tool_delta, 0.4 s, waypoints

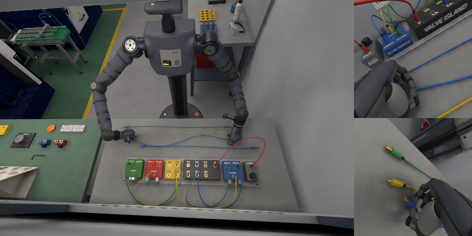R -400 1046 421, 25 93 -27, 43 14 89, 2, tips 18 34 106, 19 56 108, 7 45 63, -10 44 55, -22 42 50. L 273 1047 397, -20 98 2, 8 0 100, 0, tips 18 -38 107, 19 -51 108, 7 -45 62, -10 -43 56, -22 -42 51. Base. Camera 1053, -7 87 49, 100 8 0

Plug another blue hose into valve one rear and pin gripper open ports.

R503500504500500500502t500498500i500502500m500500500r500499500l500500501 L499500506500500500501t500507500i498488499m499500508r500502506l500501506 B500500500
